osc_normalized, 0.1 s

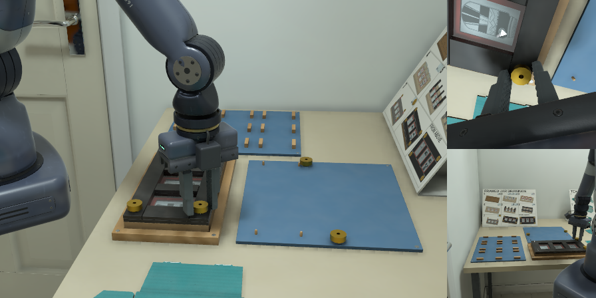R 318 -265 48, 0 0 -100, 100 -7 0, 30. Base. Camera -37 -962 480, 46 80 -40, 86 -50 -2

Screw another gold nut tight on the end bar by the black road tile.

[-0.002, -0.002, 0.000, 0.000, 0.002, 0.249, 0.46, 0.000, 0.000, 0.000]
